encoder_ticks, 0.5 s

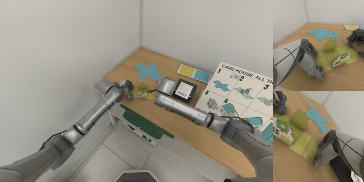R joints 30 32 -54 101 7 -79 64, 633 -172 804, 0 -11 -99, 100 -7 1, 17, tips 16 27 122, 17 73 123, 7 47 80, -11 44 71. L joints 23 16 -35 93 25 -54 50, 646 12 807, -6 -54 -84, -100 9 1, 32, tips 14 -17 122, 16 -84 123, 7 -47 80, -11 -43 71. Torso joints 775. Base. Head -1 51. Camera 129 -2 1467, 62 -1 -78, -2 -100 0
2393,2413,1438,3193,2125,1145,2778,17,16,27,122,17,73,123,7,47,80,-11,44,71,2315,2226,1645,3110,2338,1429,2612,32,14,-17,122,16,-84,123,7,-47,80,-11,-43,71,775,0,0,2048,2035,2631

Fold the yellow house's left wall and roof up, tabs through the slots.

2392,2417,1461,3218,2152,1141,2776,17,16,28,122,18,74,124,7,46,80,-11,44,71,2314,2226,1645,3105,2341,1429,2612,29,14,-18,123,15,-82,124,7,-48,80,-11,-44,72,774,0,0,2048,2036,2631
